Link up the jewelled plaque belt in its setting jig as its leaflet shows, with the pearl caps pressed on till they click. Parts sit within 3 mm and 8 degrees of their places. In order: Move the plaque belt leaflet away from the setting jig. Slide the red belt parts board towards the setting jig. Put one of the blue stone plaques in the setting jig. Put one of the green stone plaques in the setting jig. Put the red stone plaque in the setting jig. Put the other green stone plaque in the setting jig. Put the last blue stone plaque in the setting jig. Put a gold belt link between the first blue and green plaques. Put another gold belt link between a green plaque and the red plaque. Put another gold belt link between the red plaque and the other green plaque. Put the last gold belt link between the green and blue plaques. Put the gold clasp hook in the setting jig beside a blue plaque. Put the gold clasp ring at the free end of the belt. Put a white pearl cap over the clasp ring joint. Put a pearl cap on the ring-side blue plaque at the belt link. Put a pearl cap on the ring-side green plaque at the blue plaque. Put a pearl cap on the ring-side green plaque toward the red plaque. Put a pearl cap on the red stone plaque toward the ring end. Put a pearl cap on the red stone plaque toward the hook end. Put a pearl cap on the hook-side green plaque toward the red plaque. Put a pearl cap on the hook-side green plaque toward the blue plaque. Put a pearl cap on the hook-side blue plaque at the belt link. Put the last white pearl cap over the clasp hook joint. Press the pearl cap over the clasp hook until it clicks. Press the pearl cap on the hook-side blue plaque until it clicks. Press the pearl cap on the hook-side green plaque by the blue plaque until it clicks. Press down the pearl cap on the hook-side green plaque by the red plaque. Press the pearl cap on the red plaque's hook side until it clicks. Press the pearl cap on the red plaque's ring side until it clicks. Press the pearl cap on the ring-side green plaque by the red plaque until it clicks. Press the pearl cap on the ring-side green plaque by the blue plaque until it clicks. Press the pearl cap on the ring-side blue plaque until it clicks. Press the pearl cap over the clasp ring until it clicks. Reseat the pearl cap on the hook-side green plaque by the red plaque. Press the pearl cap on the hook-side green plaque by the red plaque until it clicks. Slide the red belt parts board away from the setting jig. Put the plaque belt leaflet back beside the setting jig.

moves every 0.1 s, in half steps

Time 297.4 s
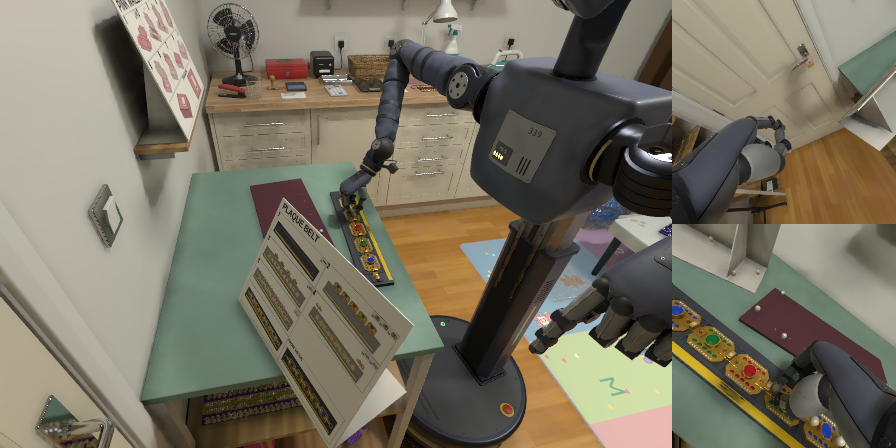C538 R519670480505599486407500463001t515534625i516558626m506544566r490542559l479541553e556567551 L568578303500600500593500537000t533422594i528390622m505460564r490462559l478463555e663563294

R500502500
R498504502
R498506502
R500508500
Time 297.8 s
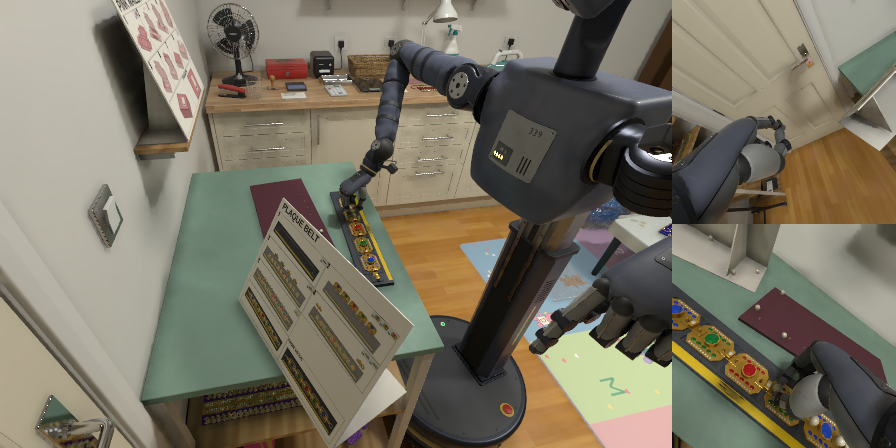C538 R519671480505599486407500463001t515534625i516558626m506544566r490542559l479541553e556567551 L568578303500600500593500537000t533422594i528390621m505460564r490462559l478463555e663563294

R500508500
R500508500
R500506500
hold
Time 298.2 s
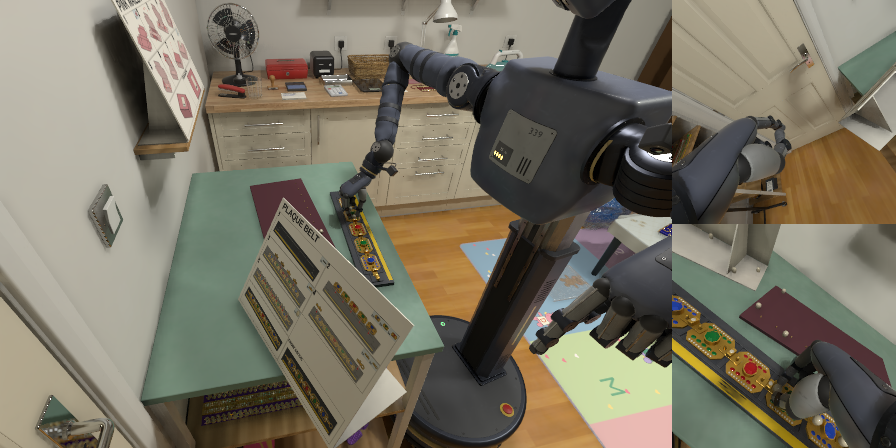C538 R519673480505599486407500463001t515534625i516558626m506544566r490542559l479541553e556569550 L568578303500600500593500537000t533422594i528390622m505460564r490462559l478463555e663563294

hold
hold
Rt500503499i500497499
Rt500499500i500499500
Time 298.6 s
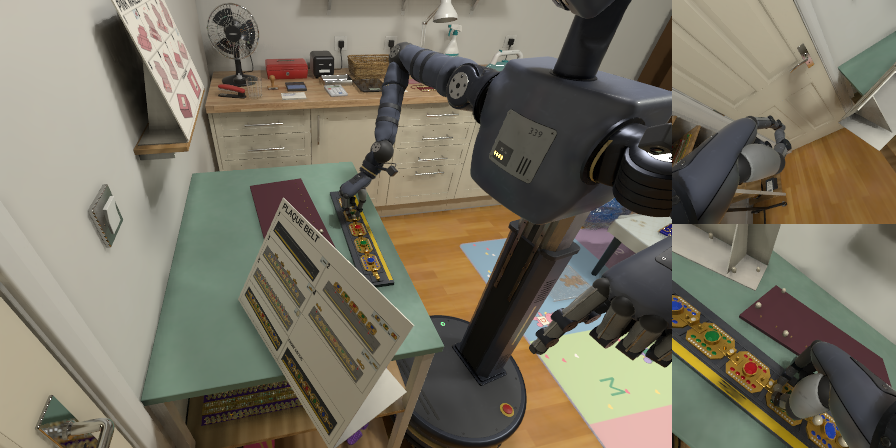C538 R519673480505599486407500463001t515534625i516558626m506544566r490542559l479541553e556569550 L568578303500600500593500537000t533422594i528390621m505460564r490462559l478463555e663563294

Rt500499500i500501500
Rt500498500i500503500
Rt500497500i499504500
Rt500494500i499507500m500500502r500500502l500500502
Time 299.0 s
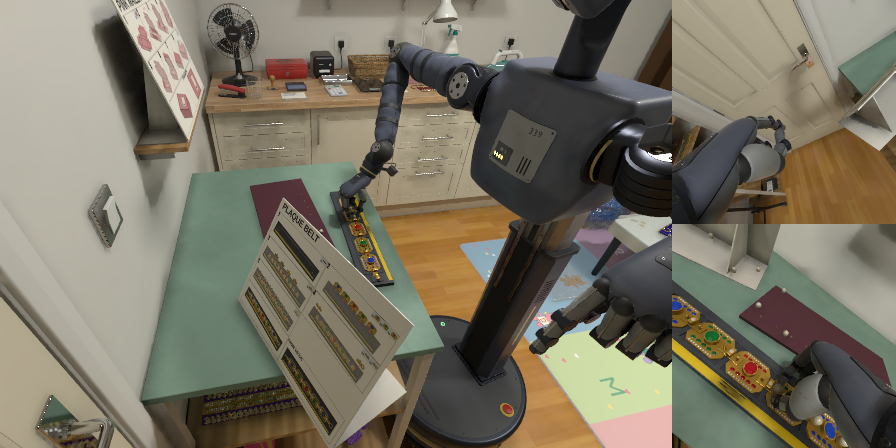C538 R519673480505599486407500463005t515532625i516560626m506544566r490542559l479541553e556569550 L568578303500600500593500537000t533422594i528390622m505460564r490462559l478463555e663563294

Rt500496500i499505500m500499503r500500503l500500503
Rm500498504r500500504
Rm500499504
Rm500500502r500500502l500500502
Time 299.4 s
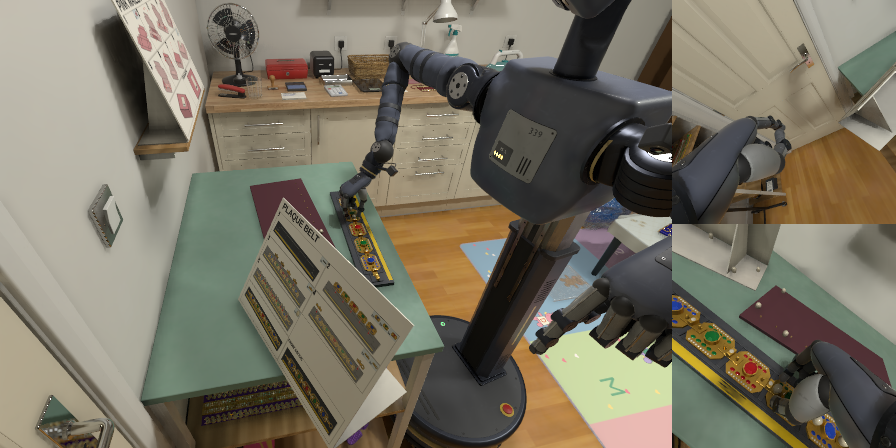C538 R519673480505599486407500463011t515528625i515565626m507542571r490541562l479541556e556569550 L568578303500600500593500537000t533422594i528390621m505460564r490462559l478463555e663563294

R498486498m500500502r500500502
R495462497m500500502
R478454484r500500502l500499501
R449468462m500501501r500499501
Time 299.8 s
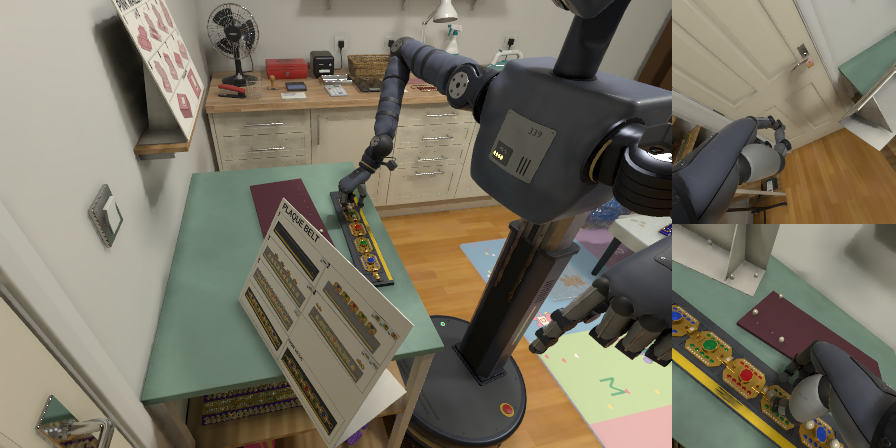C538 R517667478505599486407500463011t515528625i515566626m507542573r490541565l478540558e557565551 L568578303500600500593500537000t533422594i528390622m505460564r490462559l478463555e663563294

R424484445m500501501r500499501
R413494440r500499501l501500501
R410498438l501500501e461582472
R412500438
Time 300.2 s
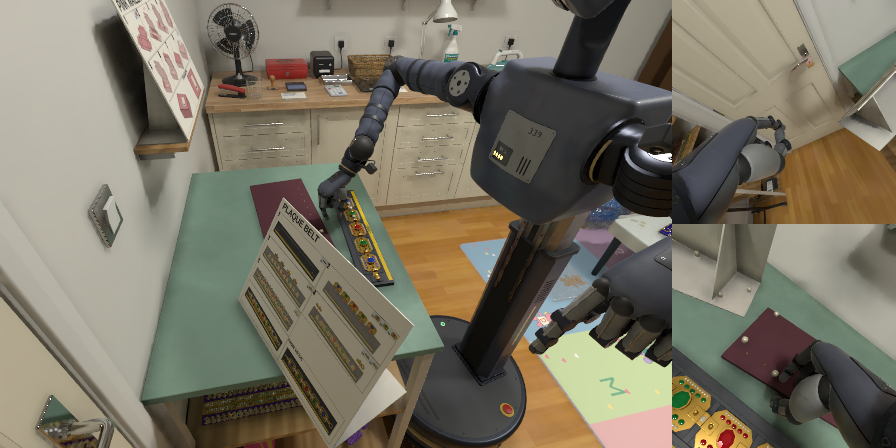C538 R500665466506599486407500463012t515528625i515566626m507543574r490540566l479540559e551580547 L568578303500600500593500537000t533422594i528390621m505460564r490462559l478463555e663563294

R414498437
R417500439
R412498438
R412498438
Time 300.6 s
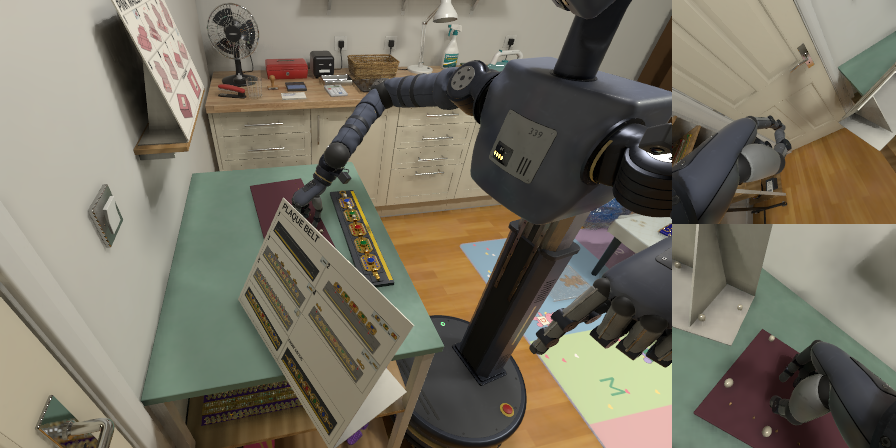C538 R481665453506599486407500463012t515528625i515566626m507543574r490540566l479540559e540595536 L568578303500600500593500537000t533422594i528390622m505460564r490462559l478463555e663563294

R413498440
R415498439
R427498447
R444500459e465512446
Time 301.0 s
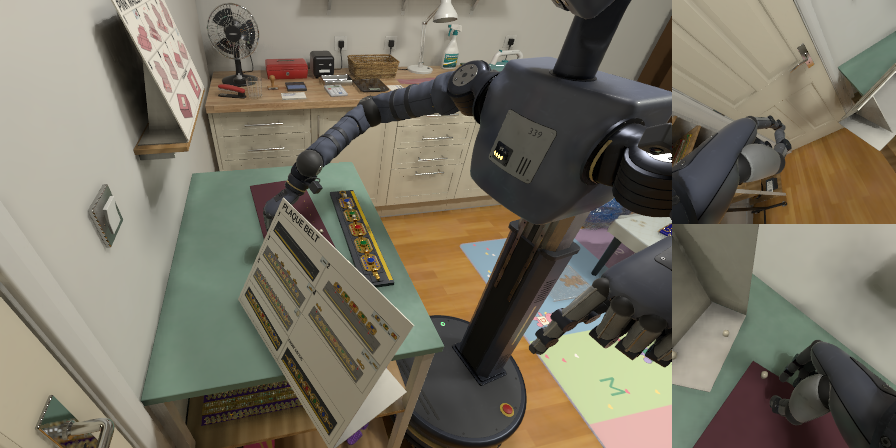C538 R464664440506599486407501463012t515528625i515566626m507543574r490540566l479540559e529603521 L568578303500600500593500537000t533422594i528390622m505460564r490462559l478463555e663563294

R464500475
hold
hold
R500500502
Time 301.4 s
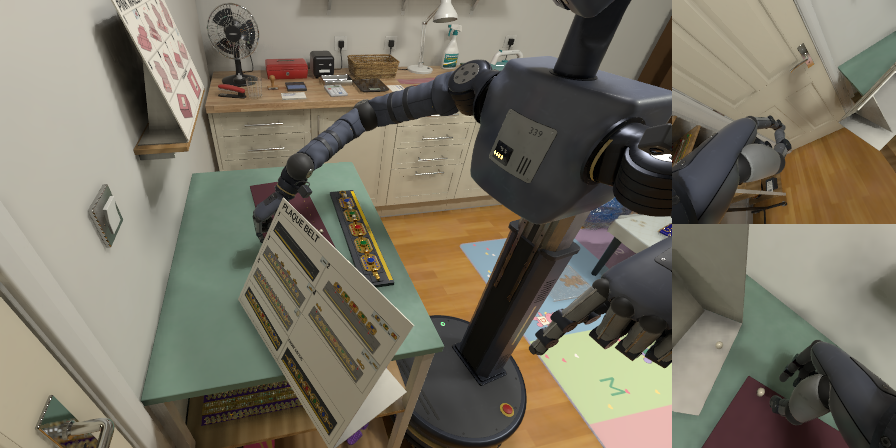C538 R459664437506599486407500463012t515528625i515566626m507543574r490540566l479540559e527603517 L568578303500600500593500537000t533422594i528390621m505460564r490462559l478463555e663562294

hold
R501510496
R506528488
R507540484
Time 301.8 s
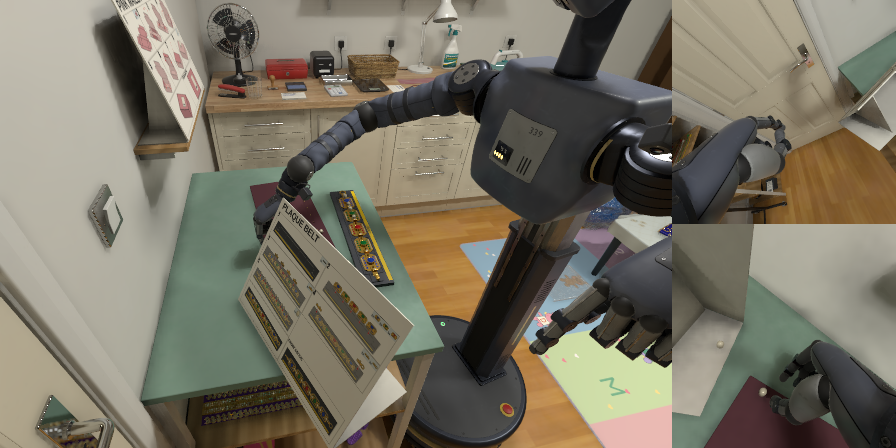C538 R459667436505599486407500463012t515528625i515566626m507543574r490540566l479540559e527605516 L568578303500600500593500537000t533422594i528390621m505460564r490462559l478463555e663562294

R507538484
R504534491
R503530497
R502520500
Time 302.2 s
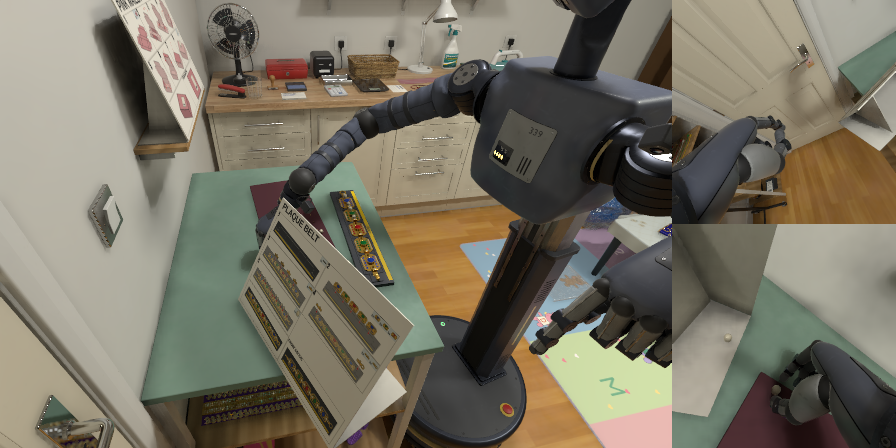C538 R460674434506599486407500463012t515528625i515566626m507543574r490540566l479540559e527609513 L568578303500600500593500537000t533422594i528390621m505460564r490462559l478463555e663562294

R500508500
hold
Rt500501500
hold
Rt500506500i501493500
hold
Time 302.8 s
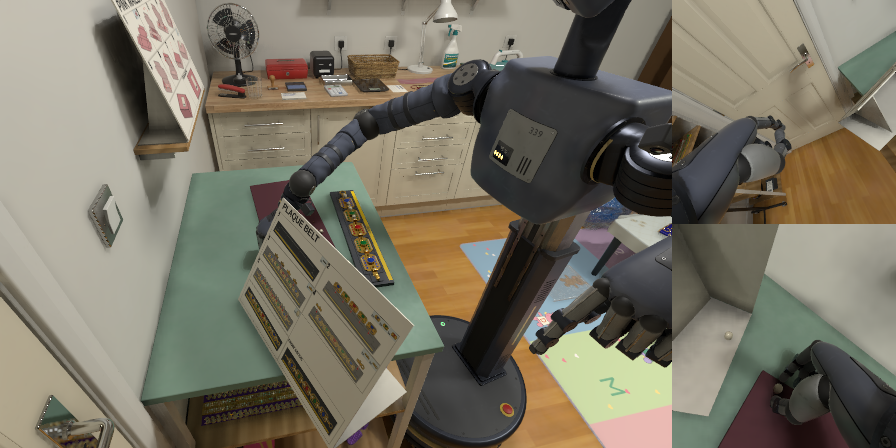C538 R460675434505599486407500463011t515528625i515565626m507543574r490540566l479540559e527609512 L568578303500600500593500537000t533422594i528390621m505460564r490462559l478463555e663562294

Rt501507500i501493500
Rt500506500i501493500
Rt500506500i501493500
Rt500504499i500496499
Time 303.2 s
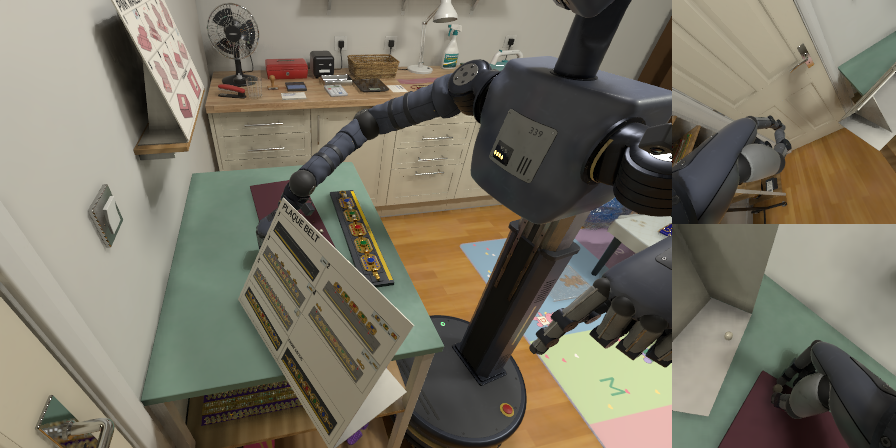C538 R460675434505599486407500463002t515533626i516558627m507543574r490540566l479540559e527609512 L569578303500600500593500537000t533422594i528390621m505460564r490462559l478463555e663562294

Rt501508497i501492496m500500499r500500499l500500499
Rt501512496i502488495m500500497r500500497l500500497
R500490500t501512496i502490495
R500466500t501508498i501494498m500500497r500500497
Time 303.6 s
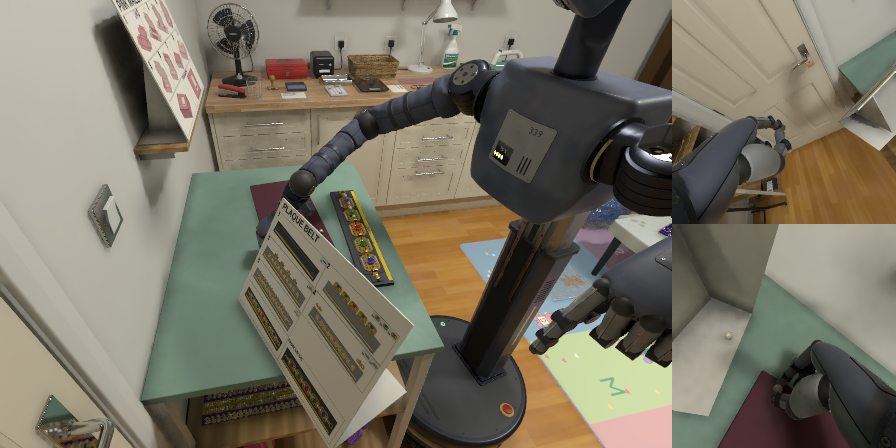C538 R460675433505599486407500463001t515534625i516556626m507543571r490540564l479540557e527609513 L568578303500600500593500537000t533422594i528390622m505460564r490462559l478463555e663563294

R510448508t501507498i501495498m500500497r500500497l500500498
R534448523m500500497l500501498
R558464538t501506498m500500497r500501498l500501498
R574484549t501507498m500501498r500501498e536466570
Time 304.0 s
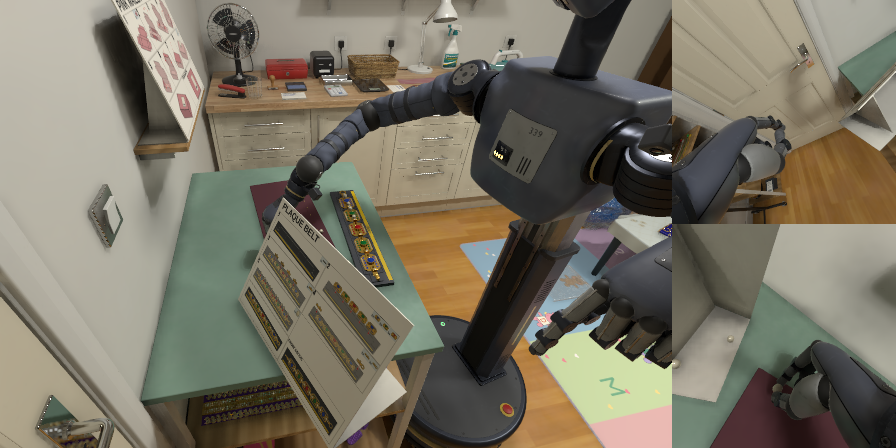C538 R467665438505599486407499463001t515534625i516557626m507543568r490540561l478540555e530604521 L568578302500600500593500537000t533422594i528390622m505460564r490462559l478463555e663563294

R582498555t501508498i501492498m500501498l500500499
R584502557t501509497i501491497m500501498r500501498l500500498
R584500555t501510497i501490497m500501497r500501498l500501498
R584500553t501512496i502489496r500501498
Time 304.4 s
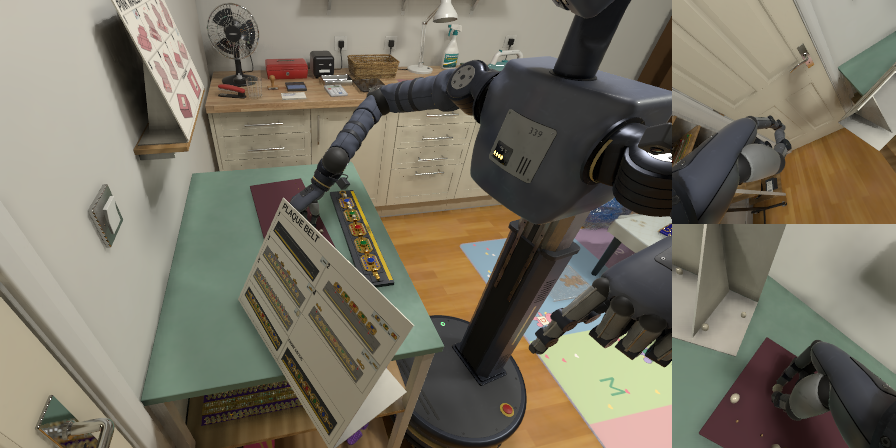C538 R484665450505599486407499463002t515534625i516557626m507545565r490542558l478541553e540596535 L568578303500600500593500537000t533422594i528390622m505460564r490462559l478463555e663563294

R584500555t501513496i502488496r499501498l500501498
R586500555m500500499
R584500555
R584502555r500501499
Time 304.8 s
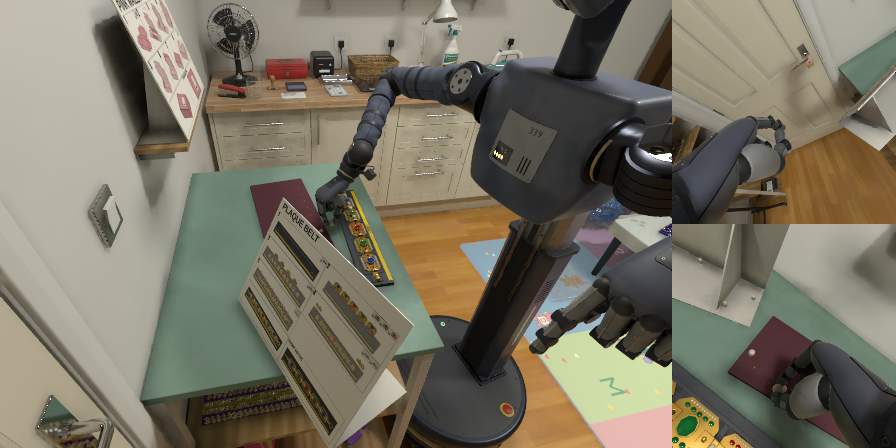C538 R502665461505599486407499463001t515534624i516557626m507545564r490542557l478542551e550584546 L568578303500600500593500537000t533422594i528390622m505460564r490462559l478463555e663563294

R582504554t501511497i502490496m500500499
R579508552t501509498i501491497
R562518541t501506498i501495498m499500500l501500501
R536532523m500499502r500499502l501499502
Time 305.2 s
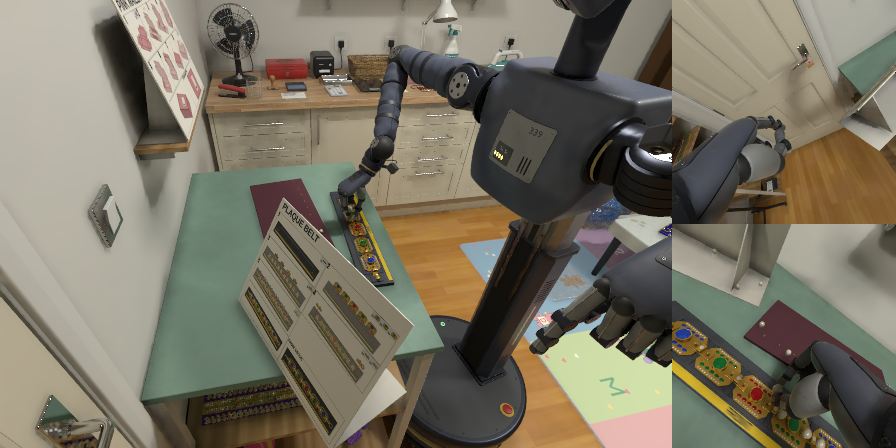C538 R519666472505599486407499463002t515534625i516557626m507545563r490543556l478542551e555570550 L569578303500600500593500537000t533422594i528390621m505460564r490462559l478463555e663563294

R514532509m500499503
Rr500499502
R500504502
hold
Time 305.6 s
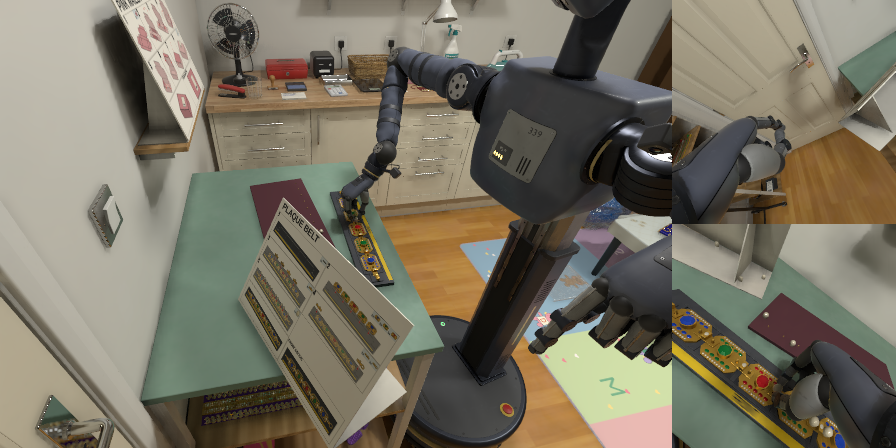C538 R520671473505599486407500463002t515534624i516557626m507544566r490542558l479541553e555572550 L568578303500600500593500537000t533422594i528390621m505460564r490462559l478463555e663563294

hold
R500502500
R500504500
R500506500
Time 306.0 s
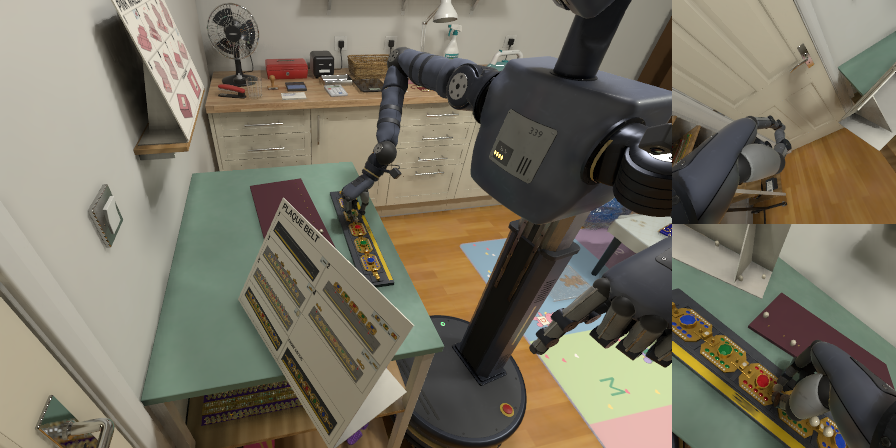C538 R520671473505599486407500463002t515534624i516557626m507544566r490542558l479541553e555573550 L568578303500600500593500537000t533422594i528390622m505460564r490462559l478463555e663563294

R500506500
R500508500
R500508500
R500506500
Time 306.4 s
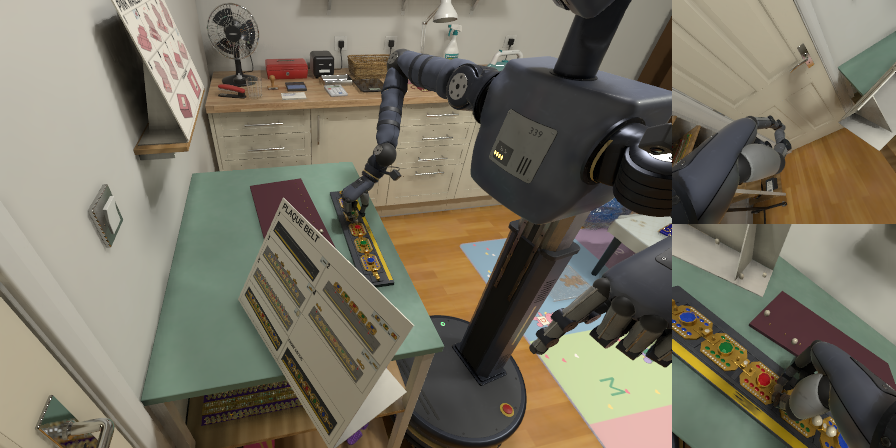C538 R520672473505599486407500463002t515534624i516557626m507544566r490542558l479541553e555574550 L569578303500600500593500537000t533422594i528390621m505460564r490462559l478463555e663563294

hold
hold
hold
Rt500503499i500497499l500500501
Rt500499500i500499500l500500501
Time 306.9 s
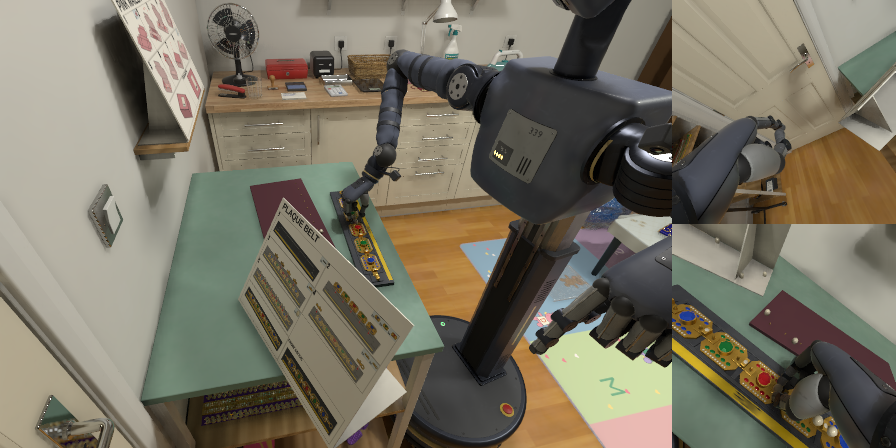C538 R520673473505599486407500463002t515534624i516557626m507544566r490542558l479541553e555574550 L568578303500600500593500537000t533422594i528390622m505460564r490462559l478463555e663563294

Rt500498500i500501500l500500499
Rt500497500i500503500l500500499
Rt500497500i499504500
Rt500496500i499507500m500500502r500500502l500500502
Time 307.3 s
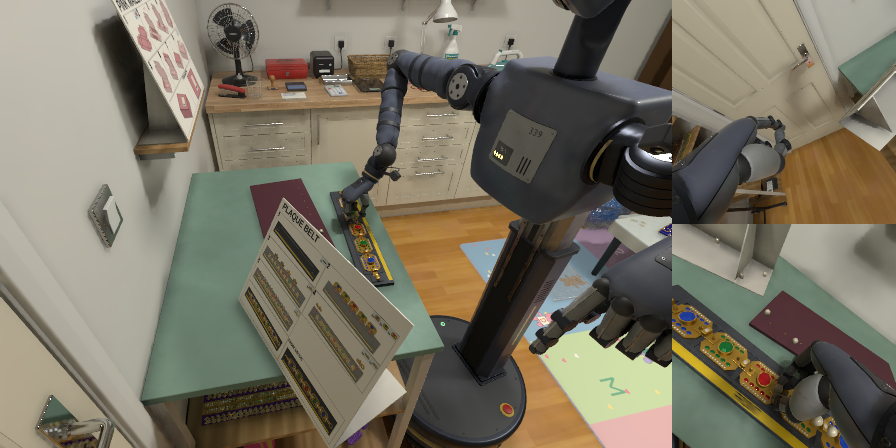C538 R520673473505599486407500463006t515531624i516560626m507544566r490542559l478541552e555574550 L568578303500600500593500537000t533422594i528390621m505460564r490462559l478463555e663563294

Rm500498504r500498503
Rm500499504r500498504l501498503
Ri500501500m500499504r500498504l501498503
Rl501499503
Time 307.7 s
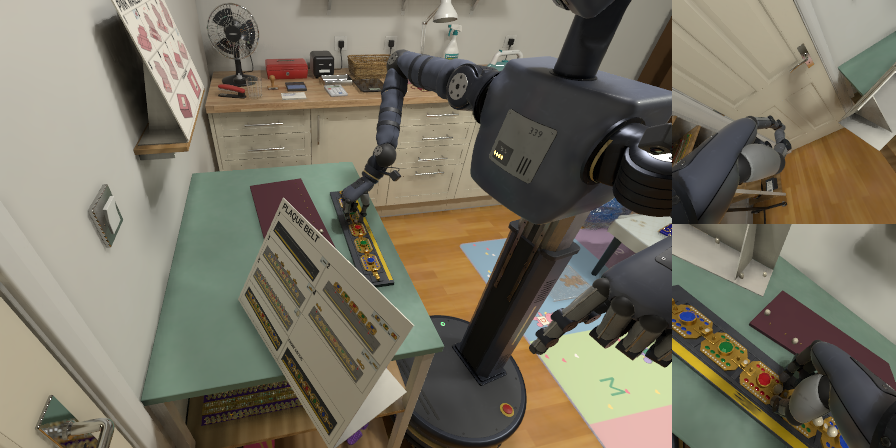C538 R520673473505599486407500463011t515528624i515566626m507543570r490540563l479539556e555574550 L568578303500600500593500537000t533422594i528390621m505460564r490462559l478463555e663563294

R498486498m499500502r500500502l501499502
R495460495m499500502r500500502l500500502
R479452478498500498500
R452468451493500497500m500501502r500501501
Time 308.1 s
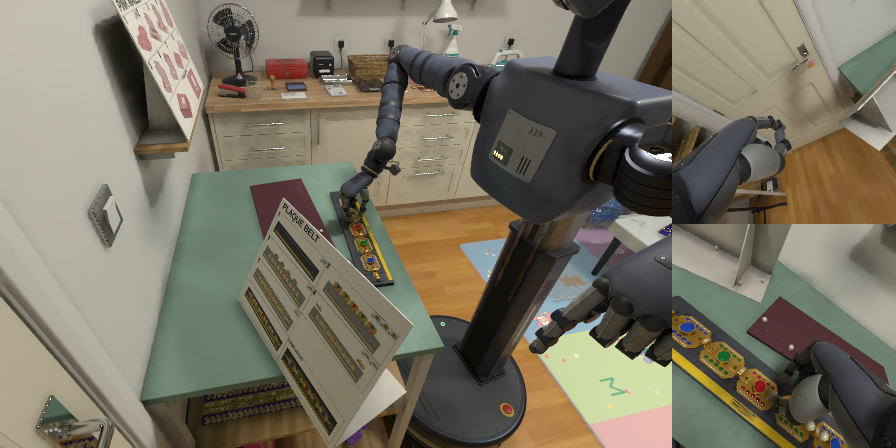C538 R519666471506599486407500463011t515528624i515566626m506542573r490539565l479539558e555571550 L568578303500600500593500537000t533422594i528390621m505460564r490462559l478463555e663563294

R429486432489500496500l500500501
R420496426489500496500
R419498424489500496500e459578462
R423498423489500496500
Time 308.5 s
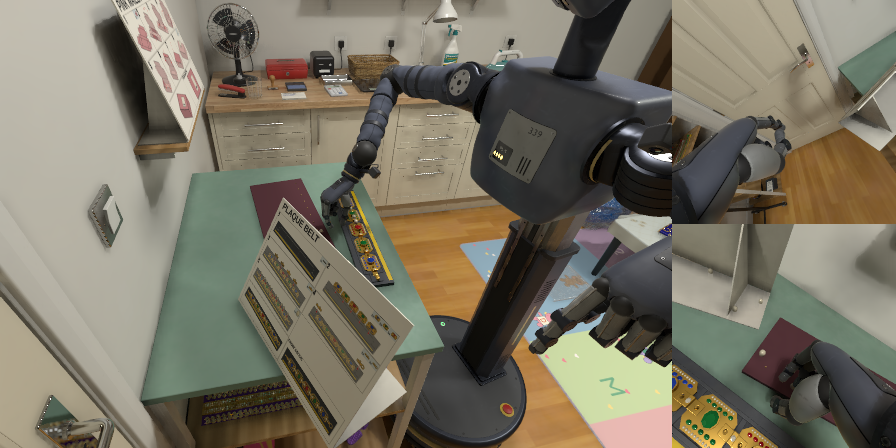C538 R503665456509597478407500463012t515528624i515566626m506543574r490540566l478539559e549586545 L568578303500600500593500537000t533422594i528390622m505460564r490462559l478463555e663563294

R433498431491500496500
R449498446493500497500
R466498469496500499500
R485500487
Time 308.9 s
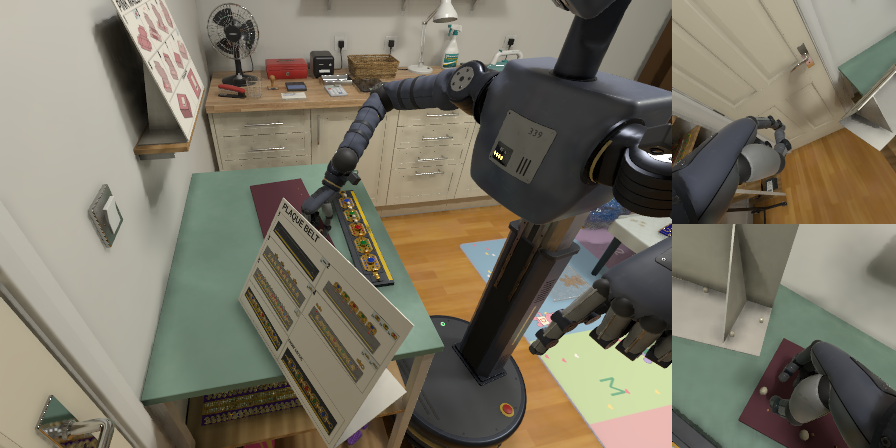C538 R491664444511596473407501463012t515528624i515566626m506543574r490540566l478539559e542596537 L568578302500600500593500537000t533422594i528390622m505460564r490462559l478463555e663563294

R498500498
hold
hold
R504518491
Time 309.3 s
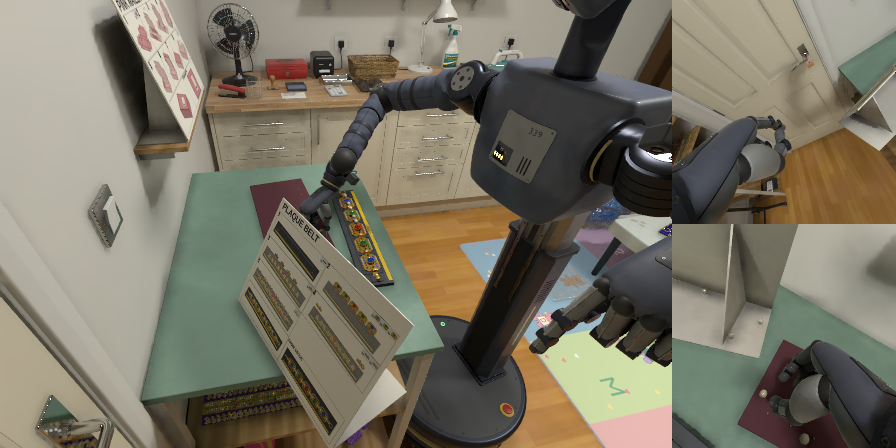C538 R491664444511596473407500463012t515528624i515566626m506543574r490540566l478539559e541596536 L568578303500600500593500537000t533422594i528390621m505460564r490462559l478463555e663563294

R508536482
R508542482
R505536487
R505532493
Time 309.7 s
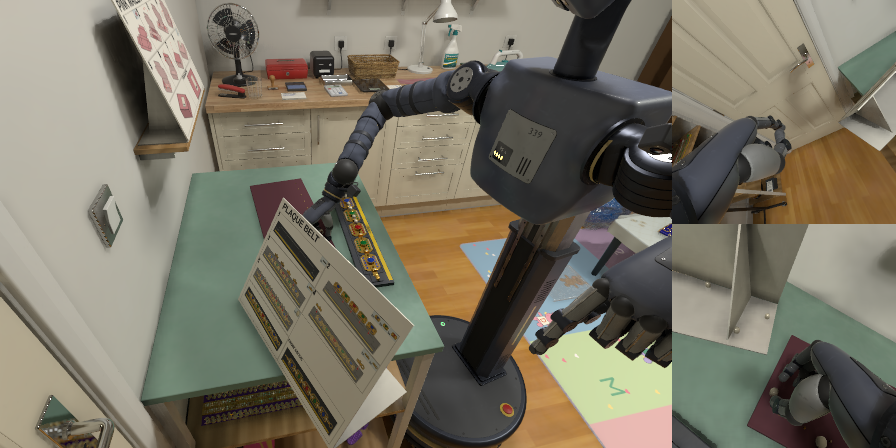C538 R492672440511596473407500463012t515528624i515566626m506543574r490540566l478539559e541602533 L568578303500600500593500537000t533422594i528390621m505460564r490462559l478463555e663563294

R503526497
R502514500
R500504500
hold
Rt500501500
Rt500504500i500495500
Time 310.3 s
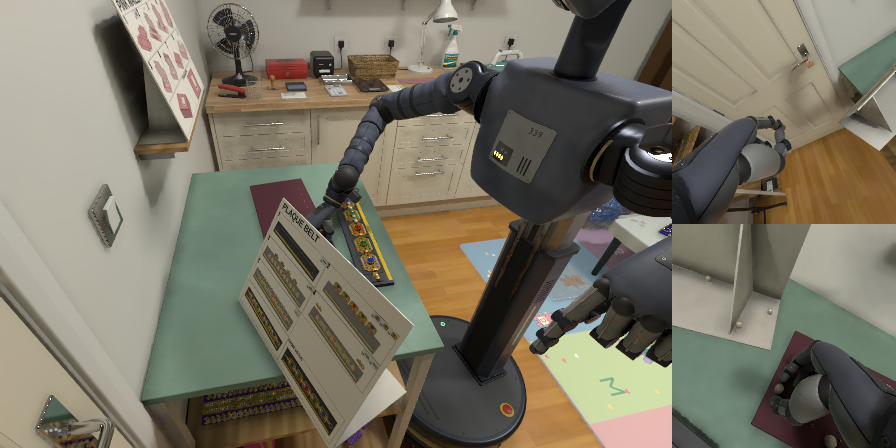C538 R493675440511596473407500463012t515528624i515565626m506543574r490540566l478539559e542604532 L568578303500600500593500537000t533422594i528390622m505460564r490462559l478463555e663563294

Rt500505500i500494500
Rt500505500i500494500
Rt500506500i501493500
Rt500506500i501494500
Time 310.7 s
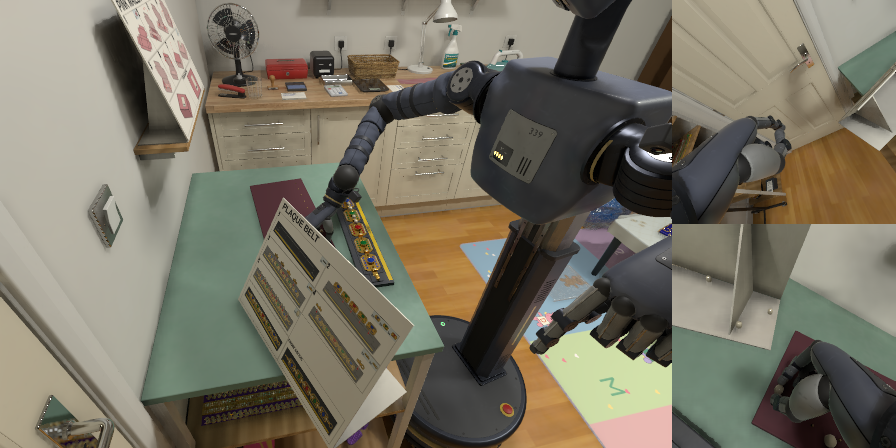C538 R493675440511596473407500463005t515531625i516559626m506544574r490540566l478539559e542604532 L569578303500600500593500537000t533422594i528390622m505460564r490462559l478463555e663563294

R498502500t500507500i501493500
Rt500504499i500497499
Rt500508497i501493497m500500499
Rt501512496i502489496m500500497r500500497l501501498
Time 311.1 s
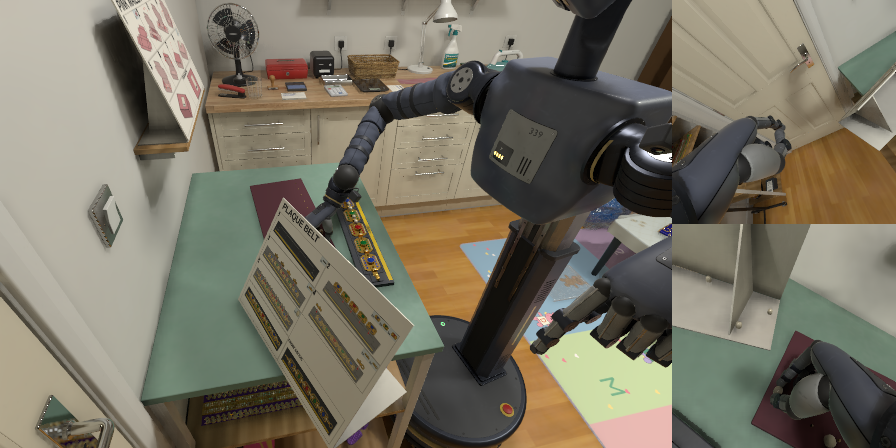C538 R493675440511596473407500463003t515532626i516556626m506544574r490540566l478539559e542604532 L569578303500600500593500537000t533422594i528390621m505460564r490462559l478463555e663563294

Rt501515495i502488495
R500498500m500500497r500500497l501501497
R500480500m500500497r500500497
R502458502t501512497i502490497m500500497l500500498
